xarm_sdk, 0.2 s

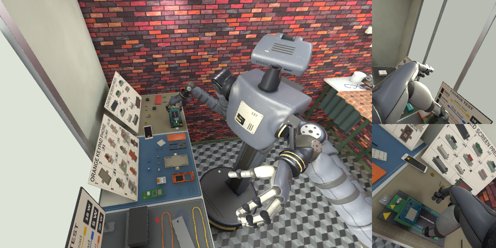R 192 -537 927, 3 -3 -100, 89 -44 4, 68, tips 15 5 125, 24 89 125, 7 88 125, -10 40 66, -22 39 60. L 483 245 1409, 80 -46 -38, -58 -73 -35, 96, tips 15 12 123, 21 -106 124, 4 -106 125, -13 -107 122, -28 -104 102. Base. Camera 678 314 1805, -40 -57 -72, -83 56 1
right.set_servo_cartesian([191.9, -537.0, 927.0, 177.5, 0.9, 63.5])
right.set_gripper_position(605)
right.move_thumb(14.5, 5.2, 124.6)
right.move_index(23.7, 88.7, 125.3)
right.move_middle(6.7, 88.3, 124.8)
right.move_ring(-9.8, 40.2, 66.3)
right.move_little(-21.5, 39.2, 59.6)
left.set_servo_cartesian([483.2, 245.2, 1408.7, -137.1, -58.8, -77.0])
left.set_gripper_position(850)
left.move_thumb(15.0, 12.0, 123.1)
left.move_index(21.1, -105.6, 124.2)
left.move_middle(4.0, -106.2, 125.3)
left.move_ring(-12.6, -106.9, 121.5)
left.move_little(-28.1, -104.4, 102.2)
base.move(0.0, 0.0, 0.0)

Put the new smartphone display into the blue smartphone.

right.set_servo_cartesian([218.0, -531.7, 951.2, 172.8, 4.7, 64.1])
right.set_gripper_position(606)
right.move_thumb(14.6, 5.1, 124.2)
right.move_index(23.7, 89.0, 125.3)
right.move_middle(6.6, 88.5, 124.8)
right.move_ring(-9.9, 40.2, 66.4)
right.move_little(-21.3, 39.2, 59.7)
left.set_servo_cartesian([483.4, 245.3, 1408.6, -137.1, -58.8, -77.0])
